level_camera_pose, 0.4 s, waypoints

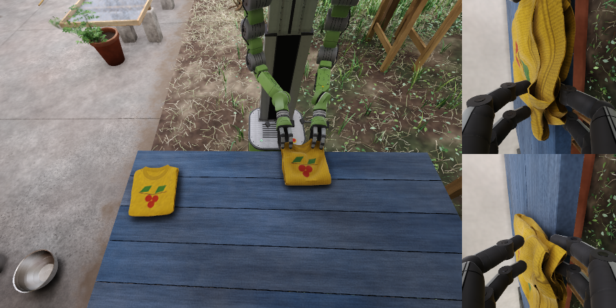R 208 926 637, 1 34 -94, -1 94 34, 30, tips 18 -25 147, 18 21 145, -18 25 147, -18 -24 146. L 351 924 631, -20 34 -92, 7 94 34, 20, tips 19 19 146, 18 -17 146, -18 -18 146, -18 21 146. Base. Camera 1750, -5 83 55, 100 6 0
R552731409501534406499594534030t500500500i500500500m500500500r500500500 L588731408480534408507594534020t500500500i500500500m500500500r500500500 B500500500

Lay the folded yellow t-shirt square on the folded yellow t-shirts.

R552732409501534406499594534041t500499500i500510502m500501500r500499500 L588731408480535408507594534020t500499499r500501501
